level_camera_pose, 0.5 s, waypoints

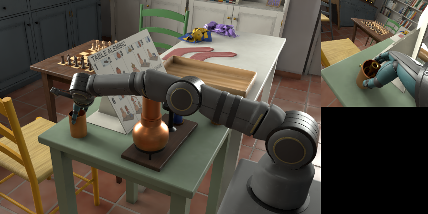R -260 570 950, -34 94 7, 20 0 98, 56, tips 13 7 105, 20 75 105, 5 75 105. Base. Camera 645, 2 48 88, 100 -4 0
R435642487466594507520500598056t500500500i500500500m500500500 B500500500

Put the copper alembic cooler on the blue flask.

R435642488466594507519500598036t503536491i499482499m500482497
